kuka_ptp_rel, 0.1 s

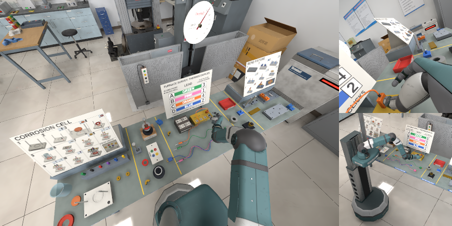R joints -49 71 88 -53 76, 503 567 87, 3 93 -36, 100 -3 1, 16, tips 16 25 124, 15 68 125, 7 44 71. Torso joints 707. Base. Head 65 55. Camera -29 239 848, 24 52 -82, 91 -42 0

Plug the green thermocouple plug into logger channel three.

PTP_REL {A1 0.65, A2 -2.27, A3 3.08, A4 -0.77, A5 -0.04}
SET_middle({middle_x 0.0, middle_y -0.3, middle_z 1.3})
